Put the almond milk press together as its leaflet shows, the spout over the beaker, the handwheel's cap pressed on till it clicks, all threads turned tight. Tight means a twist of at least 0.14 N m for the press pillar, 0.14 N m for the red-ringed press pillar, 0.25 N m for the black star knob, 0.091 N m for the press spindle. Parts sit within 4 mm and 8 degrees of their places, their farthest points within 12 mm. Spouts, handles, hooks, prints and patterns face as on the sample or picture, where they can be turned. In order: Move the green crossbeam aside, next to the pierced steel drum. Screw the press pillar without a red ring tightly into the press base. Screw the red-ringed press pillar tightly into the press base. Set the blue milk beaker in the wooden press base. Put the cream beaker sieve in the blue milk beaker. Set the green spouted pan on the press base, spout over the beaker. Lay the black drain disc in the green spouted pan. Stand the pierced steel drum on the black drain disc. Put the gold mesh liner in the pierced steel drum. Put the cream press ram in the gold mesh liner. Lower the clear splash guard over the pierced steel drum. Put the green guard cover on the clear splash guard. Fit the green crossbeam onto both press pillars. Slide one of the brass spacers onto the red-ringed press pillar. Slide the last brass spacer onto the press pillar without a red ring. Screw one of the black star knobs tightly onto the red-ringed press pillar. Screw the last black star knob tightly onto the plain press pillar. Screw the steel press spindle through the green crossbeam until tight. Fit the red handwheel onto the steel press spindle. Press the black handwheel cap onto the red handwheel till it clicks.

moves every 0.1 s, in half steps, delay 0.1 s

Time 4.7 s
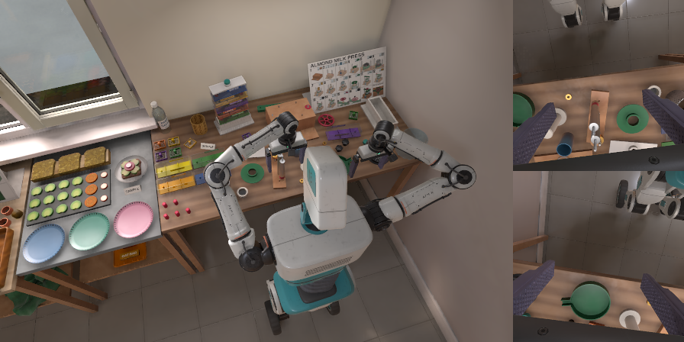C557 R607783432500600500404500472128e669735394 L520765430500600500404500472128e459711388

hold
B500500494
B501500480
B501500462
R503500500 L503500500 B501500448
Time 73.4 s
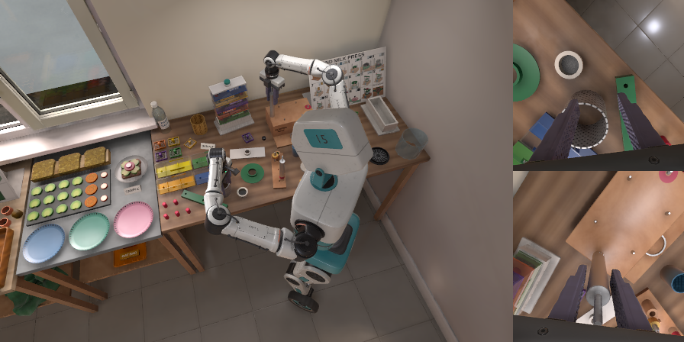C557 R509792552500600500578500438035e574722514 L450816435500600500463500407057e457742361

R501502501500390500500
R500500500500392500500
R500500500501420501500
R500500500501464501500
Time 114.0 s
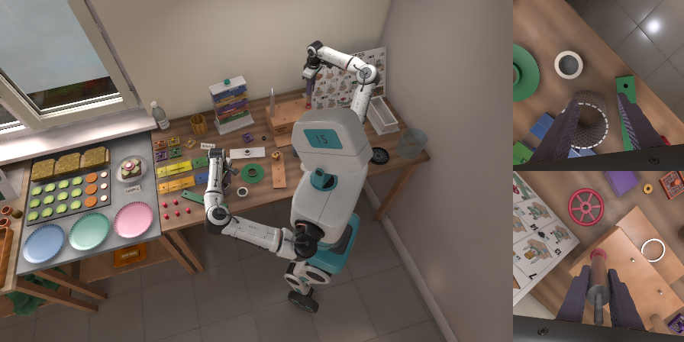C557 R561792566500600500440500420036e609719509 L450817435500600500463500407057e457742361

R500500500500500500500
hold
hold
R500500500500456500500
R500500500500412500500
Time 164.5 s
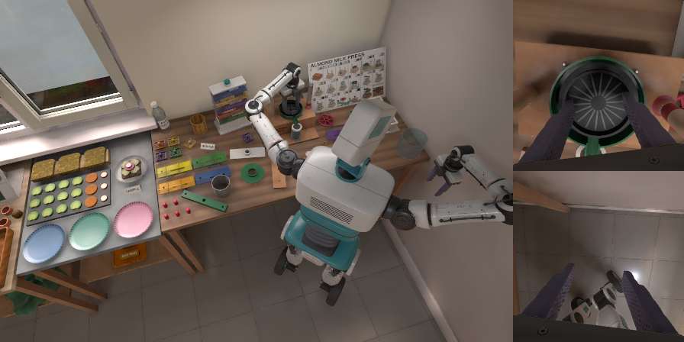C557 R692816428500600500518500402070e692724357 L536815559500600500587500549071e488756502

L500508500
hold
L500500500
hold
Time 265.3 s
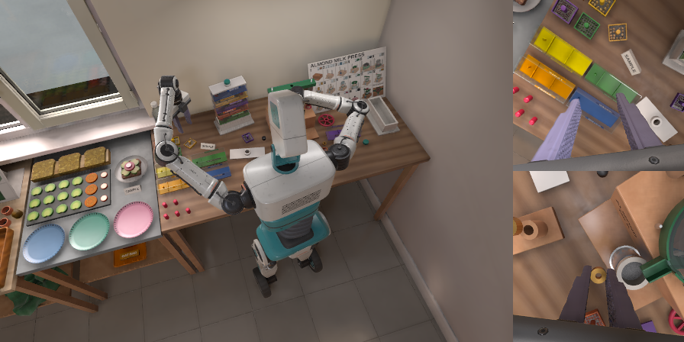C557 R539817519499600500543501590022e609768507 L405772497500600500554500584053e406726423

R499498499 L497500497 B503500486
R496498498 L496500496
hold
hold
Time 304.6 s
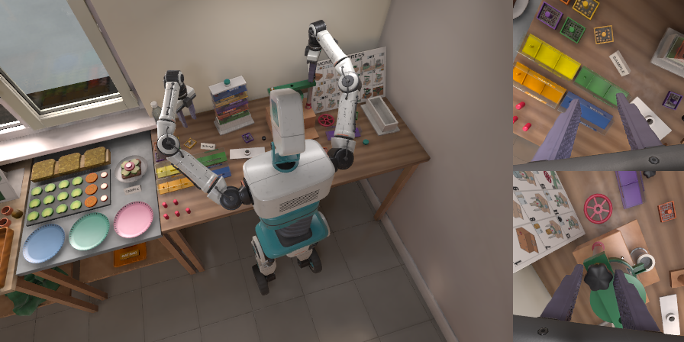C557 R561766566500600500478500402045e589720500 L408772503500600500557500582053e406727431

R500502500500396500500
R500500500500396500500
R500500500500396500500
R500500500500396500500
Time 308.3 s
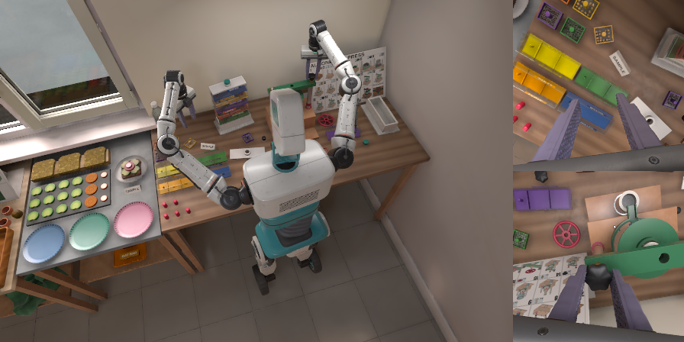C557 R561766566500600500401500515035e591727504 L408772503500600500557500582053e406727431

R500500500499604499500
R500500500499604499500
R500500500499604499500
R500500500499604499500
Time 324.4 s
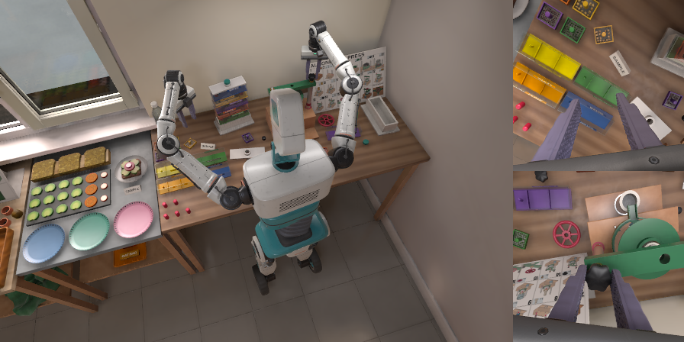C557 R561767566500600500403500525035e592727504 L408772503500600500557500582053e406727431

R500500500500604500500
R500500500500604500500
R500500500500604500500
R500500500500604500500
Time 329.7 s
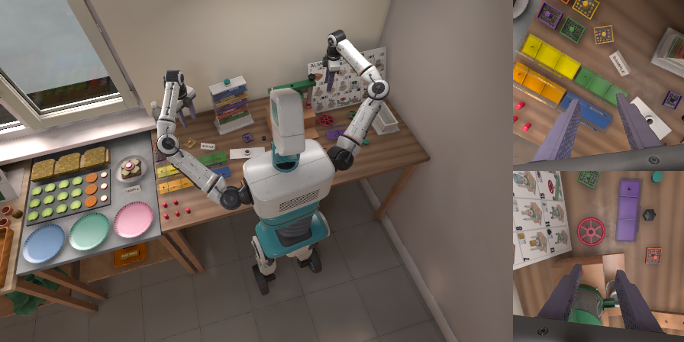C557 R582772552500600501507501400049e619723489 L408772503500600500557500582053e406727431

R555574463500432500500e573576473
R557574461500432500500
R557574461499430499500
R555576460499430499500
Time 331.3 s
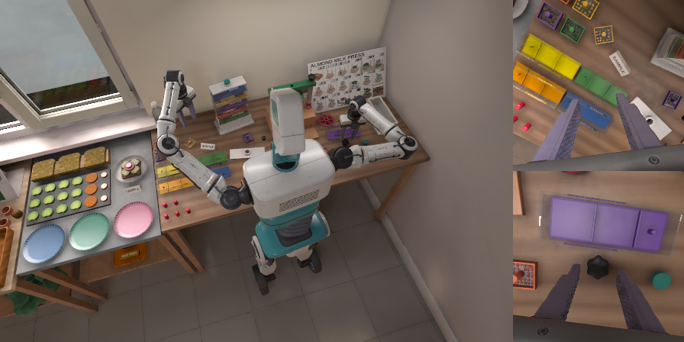C557 R611834517500600500599500510053e652772454 L408772503500600500557500582053e406726431

hold
hold
R499518499
R499536499
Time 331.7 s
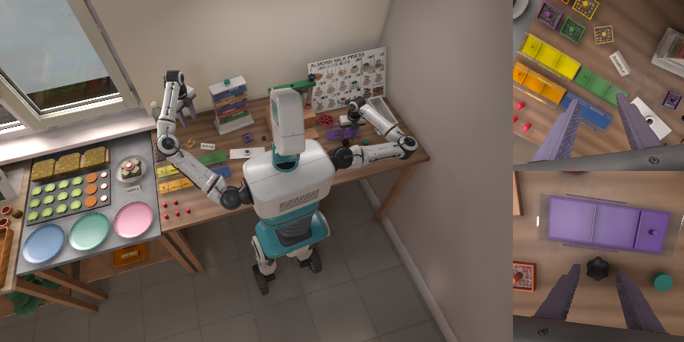C557 R610834517500600500599500510053e652772454 L408772503500600500557500582053e406726431

R500540500
R499534501
R500520500e501486501
Re501490499
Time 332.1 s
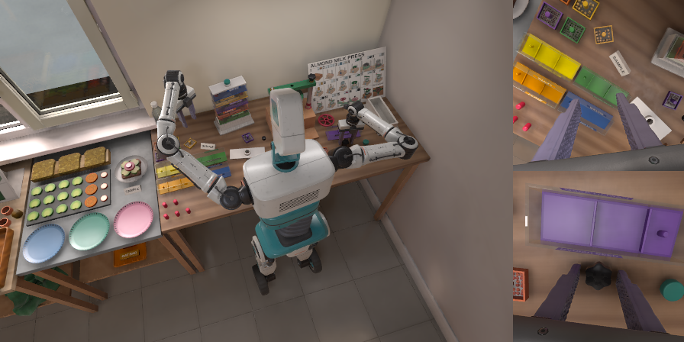C557 R610842517500600500599500510053e652772454 L408772503500600500557500582053e406726431

hold
R499500501500500500477
hold
hold
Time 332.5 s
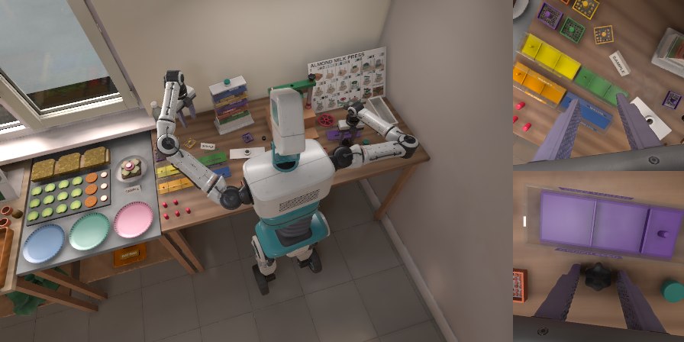C557 R610843517500600500599500510053e652770454 L408772503500600500557500582053e406726431

hold
hold
hold
hold
R500500500500500500493
R500500500500500500504
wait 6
R500488500
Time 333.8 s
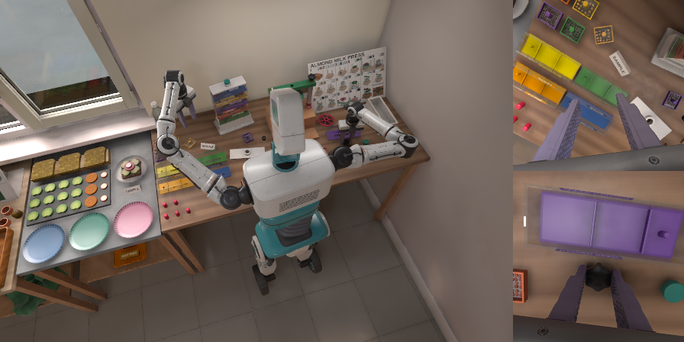C557 R610843517500600500599500510035e652770454 L408772503500600500557500582053e406726431

R499472499500496500500
R492444500500476500500
R483420502500452500500
R469406504499440499500
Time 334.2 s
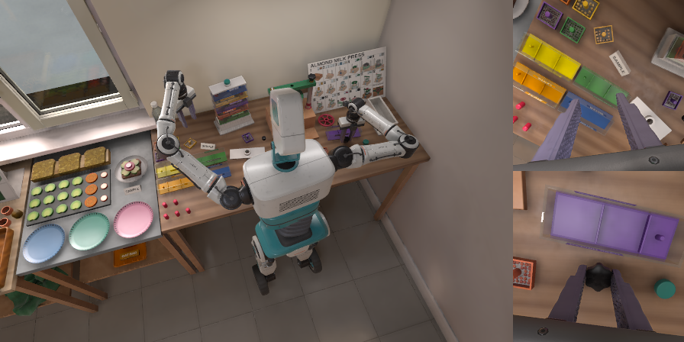C557 R609834517500600500597500523035e652770454 L408772503500600500557500582053e406726431

R457404504499436499500
R447404505500436500500
R440408506500438500500
R437410506500440500500
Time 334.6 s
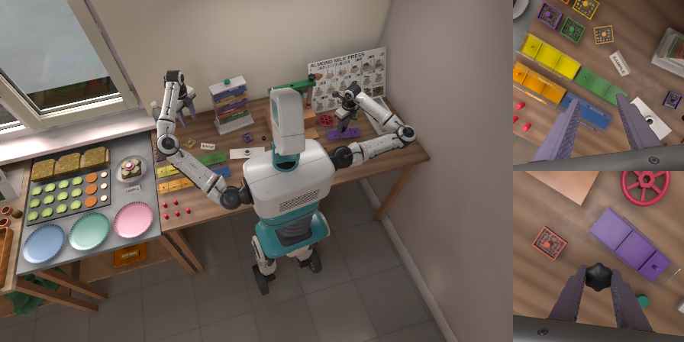C557 R599812518500600501576499565035e650765463 L408772503500600500557500582053e406726431

R436412507497442500500
R433414507497444500500e462436556
R432416508500444500500e458436552
R430416510501444501500e453438549
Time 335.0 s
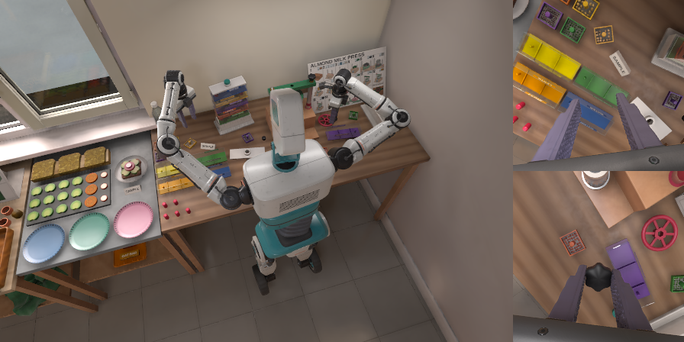C557 R585793520501600500540500592035e642753476 L408772503500600500557500582053e406727431

R427420510499442501500e446436547
R424420512500438500500e439434543
R423424517500434500500e433438540
R421432521500432500500e428434531
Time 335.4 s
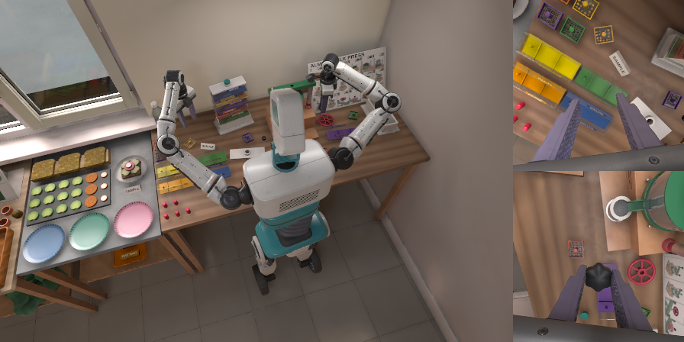C557 R569775522501600500495500600035e630738487 L408772503500600500557500582053e406727431

R420440525501430501500e424426518
R418448529501428501500e423428511
R418456532501426501500e417440511
R422468536501426501500e416458515
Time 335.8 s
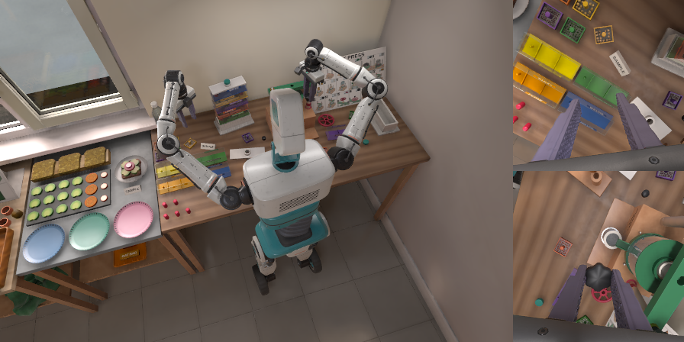C557 R551762528501600500444501583035e613723492 L408771503500600500557500582053e406726431

R423478541501428501500e416478521
R424486545500428500500e413492526
R424492545500426500500e410502526
R426498546501426501500e410508523
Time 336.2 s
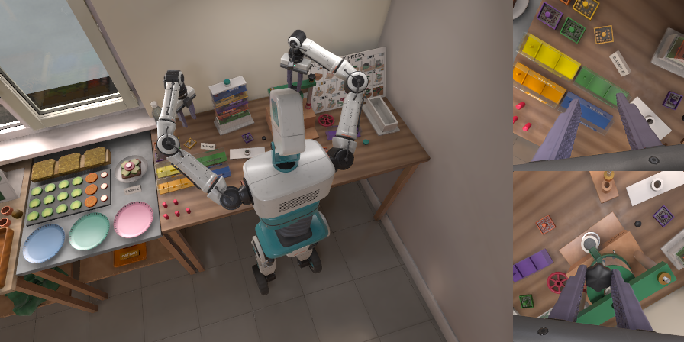C557 R534758537501600499409501541035e594717497 L408771503500600500557500582053e406727431

R427502548503428500500e404512517
R427504548501428501500e398516510
R429506547501428501500
R439512540503432500500
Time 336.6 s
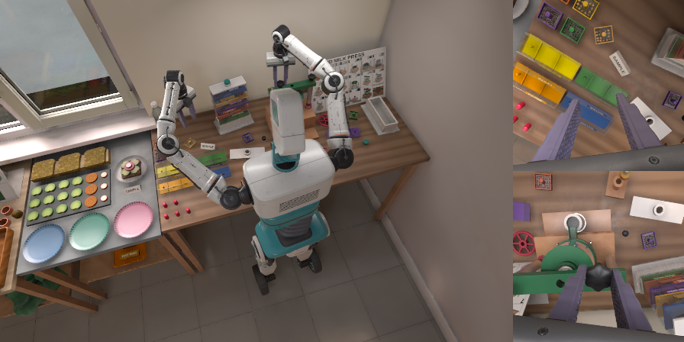C557 R518758547500600499401500487035e572719501 L408772503500600500557500582053e406726431

R453518532503442500500
R477518519503466500500
R493514507
R501506501
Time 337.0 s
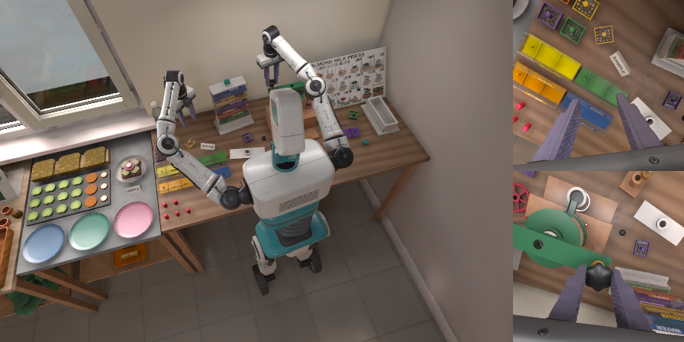C557 R509762552501600500411500455035e554724500 L408772503500600500557500582053e406726431

hold
hold
hold
R500500500500498500500
R501502499500488500500
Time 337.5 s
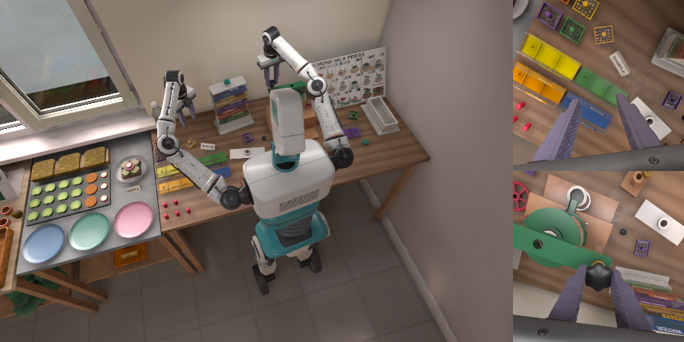C557 R509762553500600500411500455035e555724500 L408772503500600500557500582053e406726431

R501504499500480500500
R501506499499484501500
R500508500
R500510500
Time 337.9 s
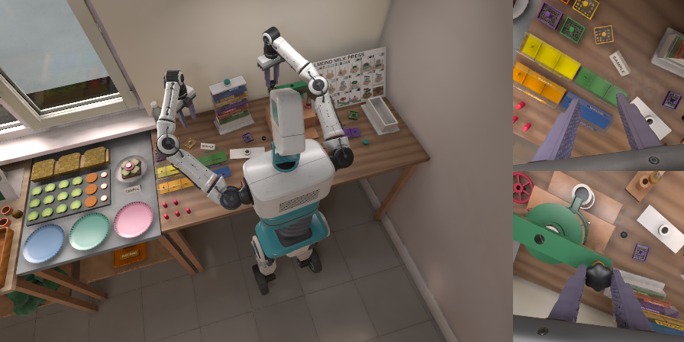C557 R509763552500600500416500446035e556724501 L408772503500600500557500582053e406726431

R500510500
R500510500
R500510500
R500506500
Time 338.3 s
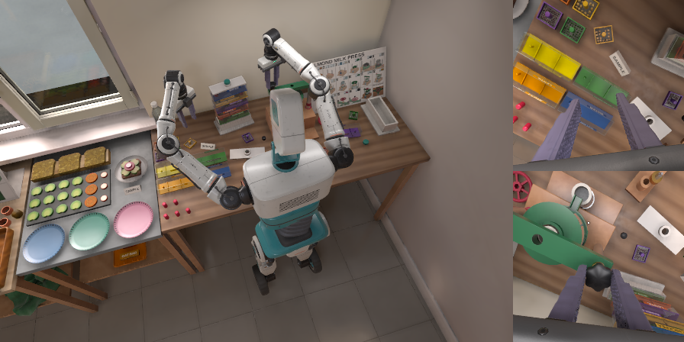C557 R509765552500600500416500445035e558725502 L408772503500600500557500582053e406726431

hold
hold
R500506500500546500500
R500506500499592499500
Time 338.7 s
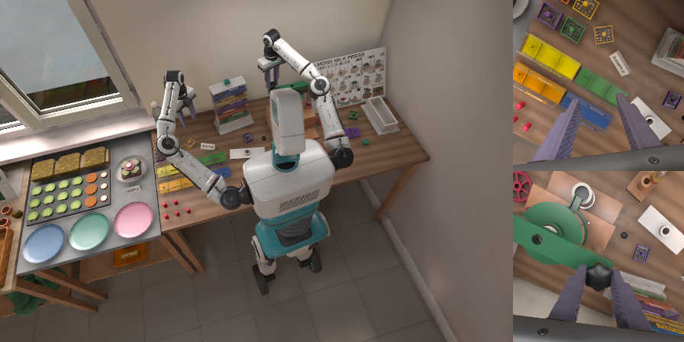C557 R509765552500600500416500446035e558725502 L408772503500600500557500582053e406726431

R500506500497610500500
R500506500500612500500
R500504500500612500500
R500504500499612501500
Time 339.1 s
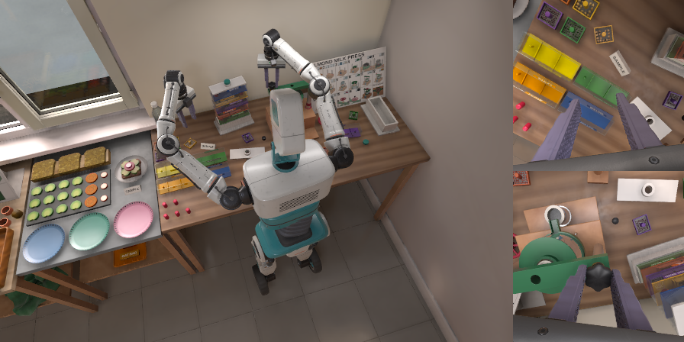C557 R509765552500600500402500517035e558725502 L408772503500600500557500582053e406726431

R500504500500610500500
R500504500500610500500e497492494
R500504500499612501500
R499504501499612501500
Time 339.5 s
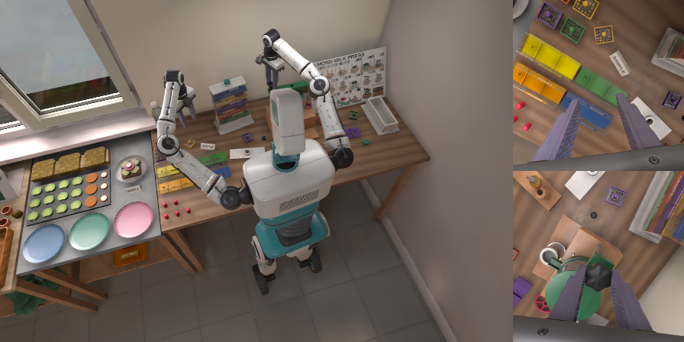C557 R509765552500600500446500584035e558724501 L408772503500600500557500582053e406727431

R499502501500612500500
R500502500500612500500
R500502500500612500500
R500502500500610500500
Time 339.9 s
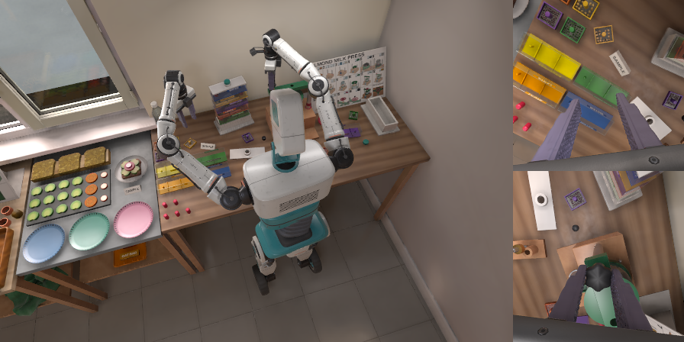C557 R509765552500600500527500596035e557723500 L408772503500600500557500582053e406727431

R500504500500610500500
R500504500500610500500
R499504501500610500500
R499504501500610500500e494492497
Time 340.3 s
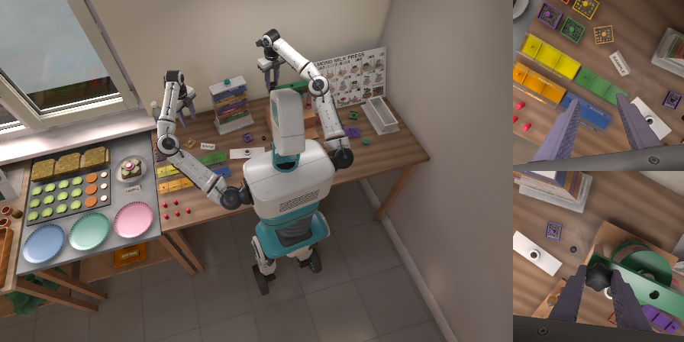C557 R509765552500600500594500535035e557722500 L408772503500600500557500582053e406727431

R500504500500610500500
R500504500500610500500
R501504501500610500500
R500502500500610500500
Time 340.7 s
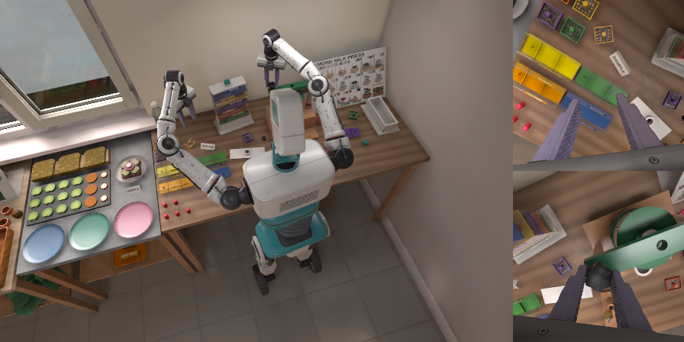C557 R509765552500600500593500464035e557721499 L408772503500600500557500582053e406727431

R500502500500612500500
R500502500500612500500
R500504500500610500500
R500504500500610500500e495490494
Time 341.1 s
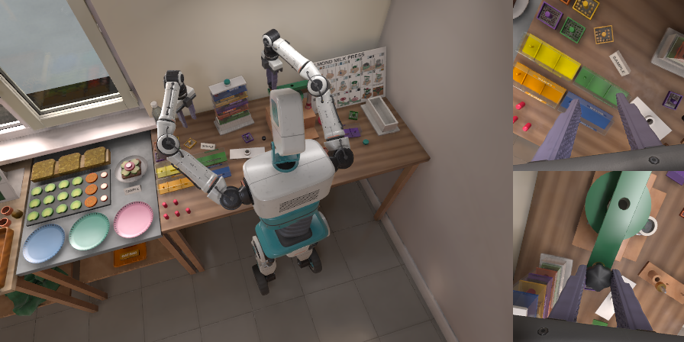C557 R509765552500600500536500407035e557720498 L408772503500600500557500582053e406727431

R500504500499610499500
R500504500500602500510
R500502500500564500500
hold
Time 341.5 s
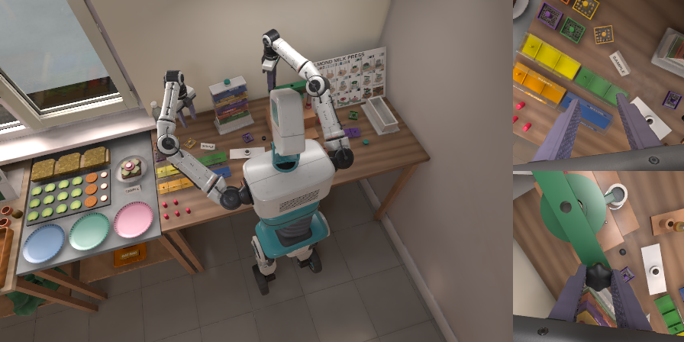C557 R509765552500600500457500410035e556718497 L408772503500600500557500582053e406727431

hold
R501500501500500500500
hold
R500500500
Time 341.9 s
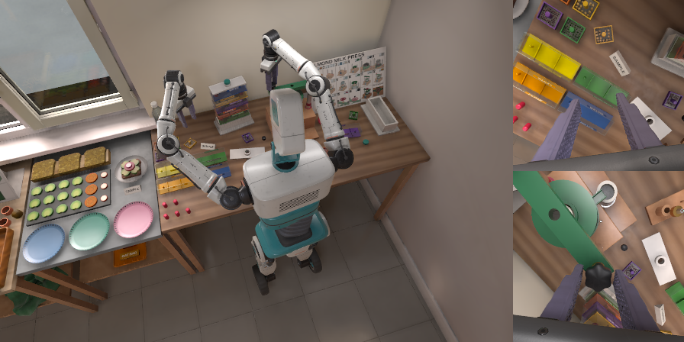C557 R509766552500600500448500414045e556718497 L408772503500600500557500582053e406727431

hold
hold
R500500500500454500500
R500500500500408500500
R500500500500392500500
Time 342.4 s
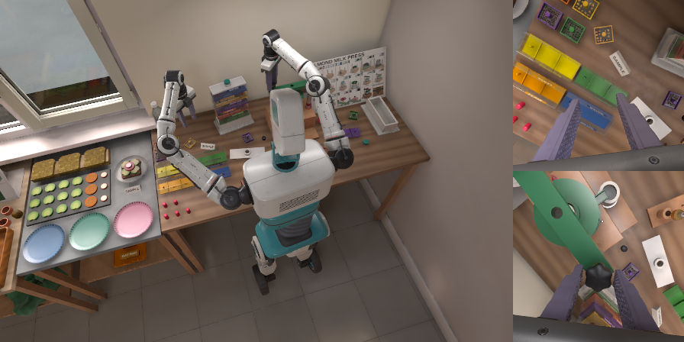C557 R509766552500600500460500408045e556719497 L408772503500600500557500582053e406727431

R500500500500390500500
R500500500500390500500
R499500501500390500500
R500500500500390500500
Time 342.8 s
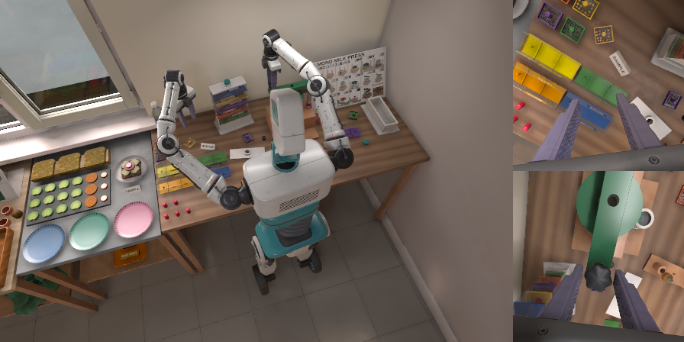C557 R509766552500600500541500409045e557720498 L408772503500600500557500582053e406727431

R500502500500392500500
R500502500500392500500e500500500
R500500500500390500500
R500498500500390500500
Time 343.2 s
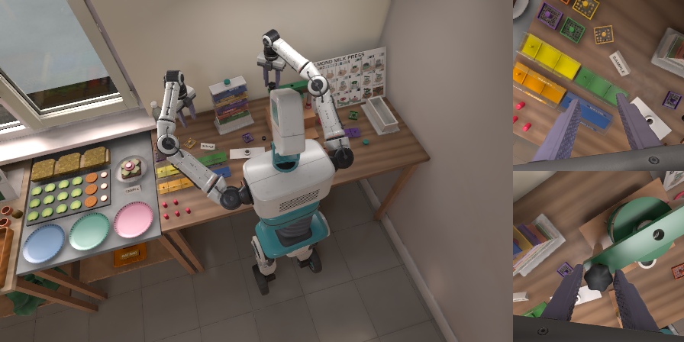C557 R509766552500600500595499468045e557721499 L408772503500600500557500582053e406727431

R500500500499390501500
R501500501499390501500
R501500501500392500500
R500500500501392501500
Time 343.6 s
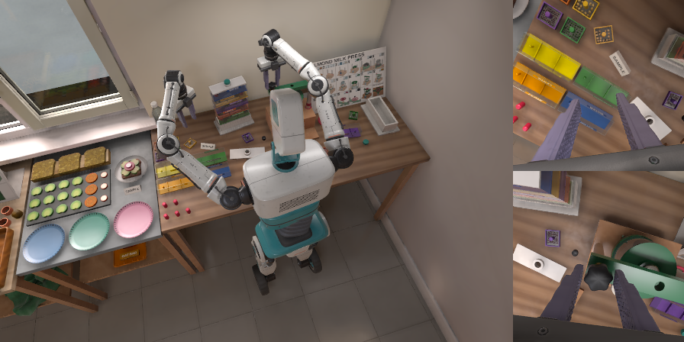C557 R510766552500600499587500548045e557722500 L408772503500600500557500582053e406727431

R499500499500390500500
R500500500500390500500
R497502500500390500500
R500500500500390500500
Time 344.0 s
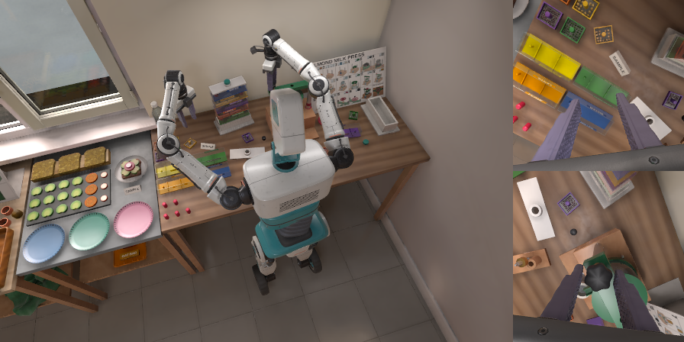C557 R509766552500600500524500597045e558723501 L408772503500600500557500582053e406727431

R500500500500390500500
R500500500500390500500
R500500500500392500500e500498500
R500500500500392500500
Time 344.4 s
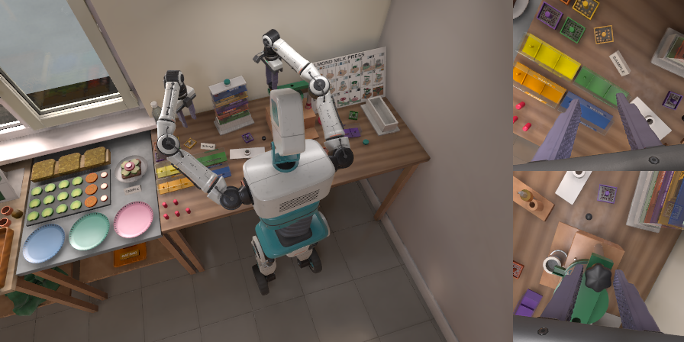C557 R509766552500600500444500583045e558724501 L408772503500600500557500582053e406727431

R500500500500390500500
R500502500500390500500
R500500500500390500500
R500500500500390500500
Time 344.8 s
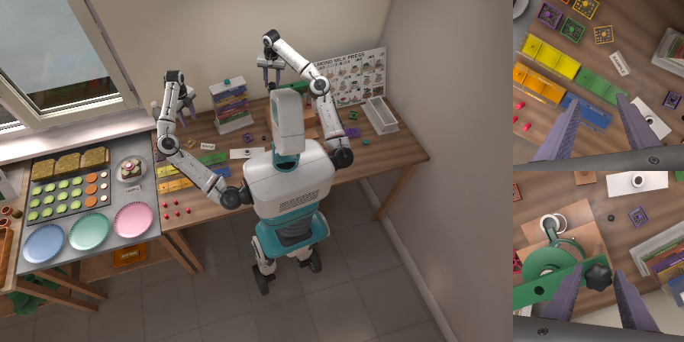C557 R509766552500600500401500515045e558725502 L408772503500600500557500582053e406727431

R500500500500398500500
R500500500500436500500
hold
hold
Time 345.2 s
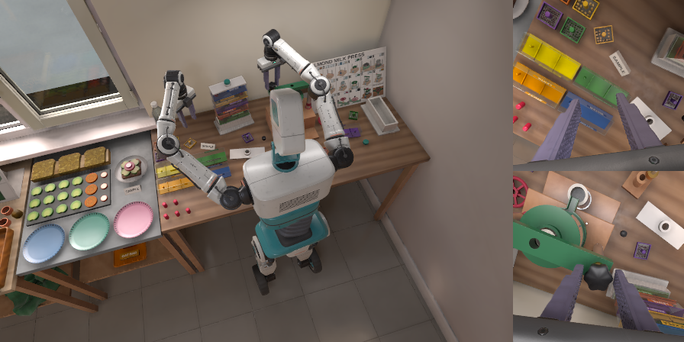C557 R509766552500600500415500448045e558726502 L408772503500600500557500582053e406727431

R500500500500500500485
hold
hold
hold
hold
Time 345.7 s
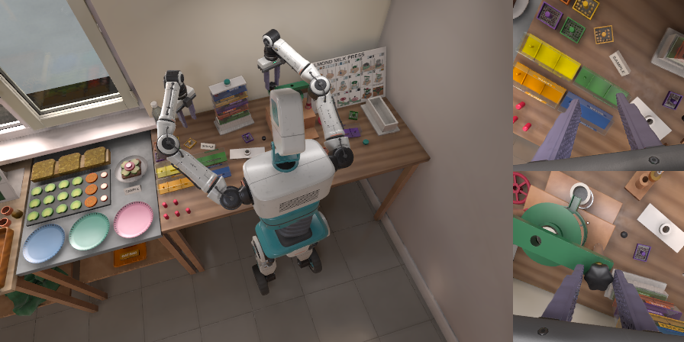C557 R509766552500600500415500448036e558726502 L408772503500600500557500582053e406727431

hold
hold
R500500500500500500493
R500500500500500500504
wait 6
R500500500500544500500
R500500500500588500500
R500500500500602500500
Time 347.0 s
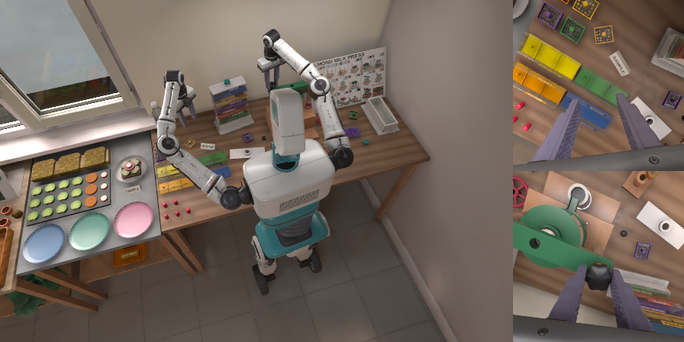C557 R509766552500600500409500459035e558726502 L408772503500600500557500582053e406727431

R500500500500604500500e497492494
R500500500500604500500
R500500500500604500500
R500500500500604500500
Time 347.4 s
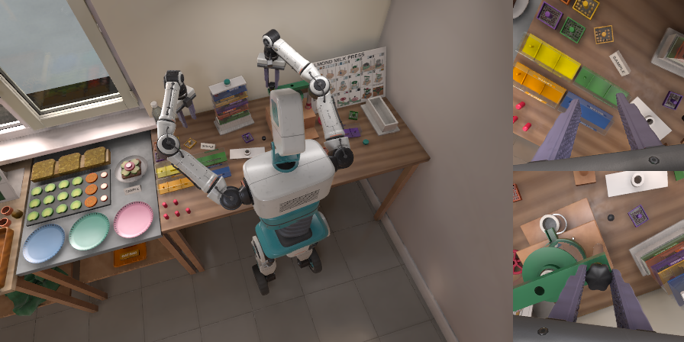C557 R509766552500600500406500535035e558724501 L408772503500600500557500582053e406727431

R500500500500604500500
R500500500500604500500
R500500500500604500500
R500500500500604500500
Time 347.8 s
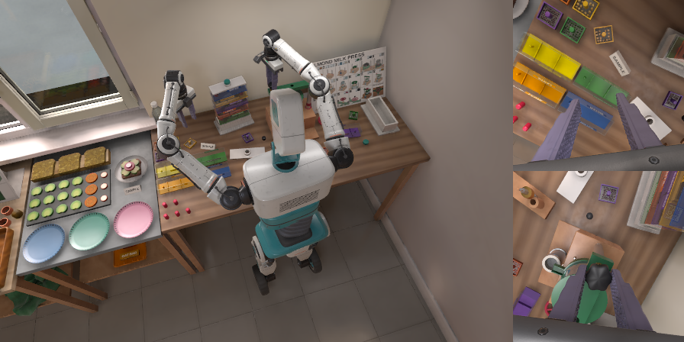C557 R510766552500600500459500591035e558724501 L408772503500600500557500582053e406727431

R500500500500604500500
R500500500500604500500e497490494
R499500501500604500500
R499500501500604500500
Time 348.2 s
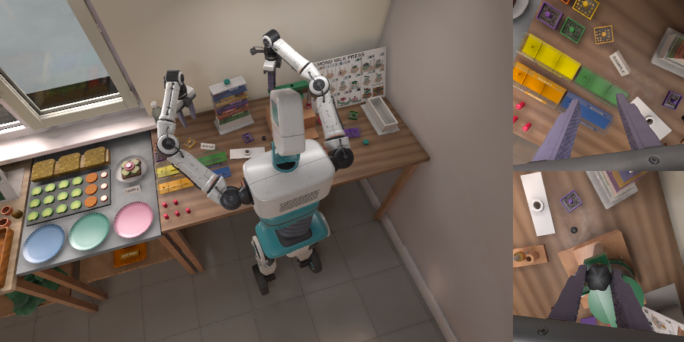C557 R510766552500600500536500593035e558723500 L408771503500600500557500582053e406727431

R499500501500604500500
R499500501500604500500
R500500500500604500500
R500500500500604500500
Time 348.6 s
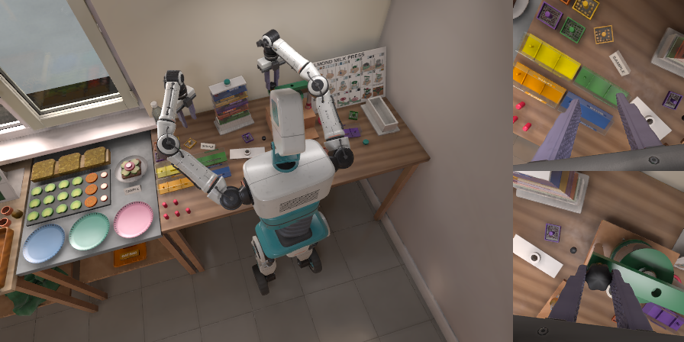C557 R509766552500600500591500541035e557722500 L408772503500600500557500582053e406727431

R500500500500604500500
R499500501500604500500
R500500500500604500500
R500500500500604500500
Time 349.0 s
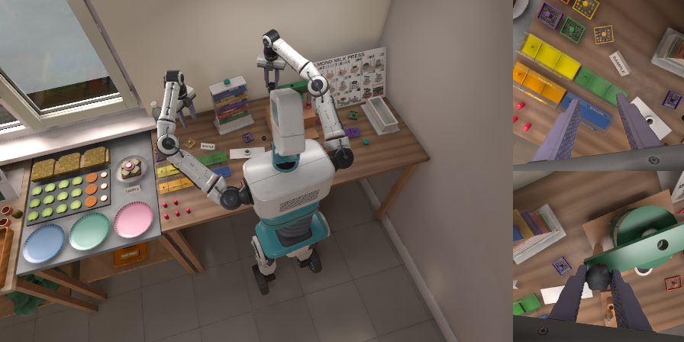C557 R509766552500600500593500464035e557721499 L408772503500600500557500582053e406727431

R501500501500604500500e499490493
R501500501500604500500
R500500500500604500500
R500500500500604500500
